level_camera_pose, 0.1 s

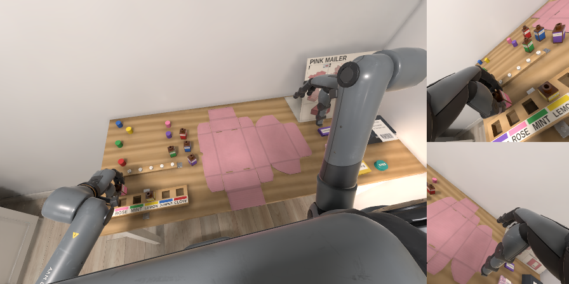R 291 391 387, 0 100 0, -21 0 98, 96, tips 17 -13 122, 29 106 123, 6 107 125, -18 107 121. L -338 620 216, 0 100 1, 15 1 -99, 23, tips 17 -27 123, 25 -66 124, 6 -66 125, -14 -43 56. Base. Camera 712, 0 83 56, 100 0 0
R573598347500600500479500598096t500500500i500500500m500500500r500500500 L416655304500600501515501401023t500500500i500500500m500500500r500500500 B500500500

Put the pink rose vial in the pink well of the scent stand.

L415657297500600500517500402008t501485496i499508498m500508497
